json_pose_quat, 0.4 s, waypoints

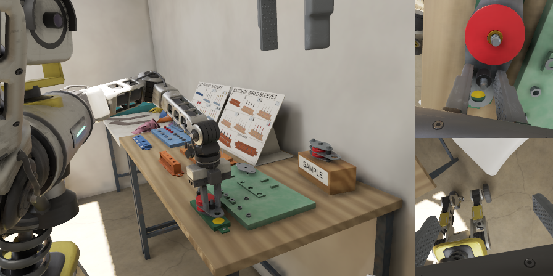R 398 -243 1310, 0 0 -100, 0 -100 0, 110. L 368 215 888, 0 1 -100, 97 23 0, 26. Base. Camera 246 -583 1308, 15 95 -27, 98 -18 -9
{"right": {"position": [0.398, -0.243, 1.310], "rotation": [0.000, -1.000, 0.001, 0.000], "gripper": 0.110}, "left": {"position": [0.368, 0.215, 0.888], "rotation": [0.004, -0.620, -0.785, -0.004], "gripper": 0.026}, "base": [0.000, 0.000, 0.000]}

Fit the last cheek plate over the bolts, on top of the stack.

{"left": {"position": [0.368, 0.215, 0.896], "rotation": [0.003, -0.620, -0.785, -0.004], "gripper": 0.024}}
